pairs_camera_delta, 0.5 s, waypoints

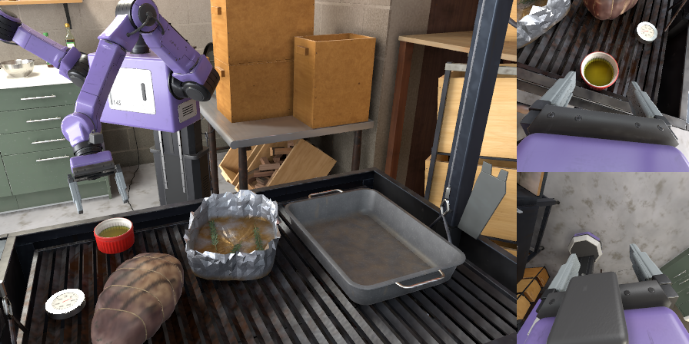R -929 -258 1183, 2 91 41, -91 -16 39, 94. L -377 74 1022, 35 91 -24, -87 22 -44, 94. Camera 578, -2 -91 -41

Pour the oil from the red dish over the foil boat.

R: position x=+0 y=+0 z=+0 | L: position x=+10 y=+15 z=-2 rotation rx=+0.0 ry=-0.1 rz=+0.0
